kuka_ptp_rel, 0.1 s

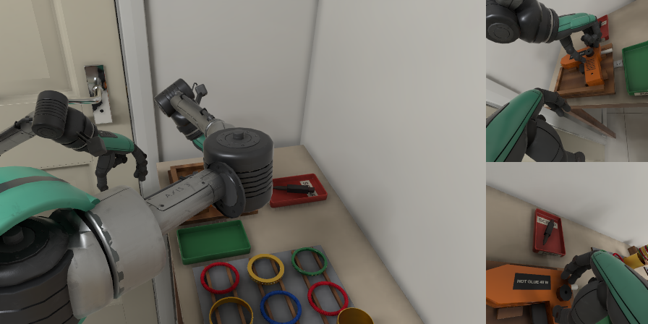R joints 93 15 -97 75 61 -108 131, 564 -102 60, -2 -1 -100, 28 -96 1, 42, tips 15 18 124, 24 75 125, 6 75 125, -10 40 64, -22 39 59. L joints 41 30 -47 135 22 -103 51, 407 49 93, 0 0 -100, -98 18 0, 66, tips 15 -6 124, 24 -88 125, 7 -87 125, -10 -40 66, -21 -39 59. Torso joints 233. Base. Camera -71 -519 659, 70 41 -58, 53 -85 3

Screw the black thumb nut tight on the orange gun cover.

R: PTP_REL {A1 0.35, A2 0.12, A3 0.15, A4 0.18, A5 0.21, A6 -0.29, A7 -0.14}
R: GRIP(45.5)
R: SET_thumb({thumb_x -0.1, thumb_y -3.0, thumb_z 0.0})
R: SET_index({index_x -1.0, index_y 2.9, index_z 0.0})
R: SET_middle({middle_x 0.0, middle_y 2.9, middle_z 0.0})
L: GRIP(66.6)
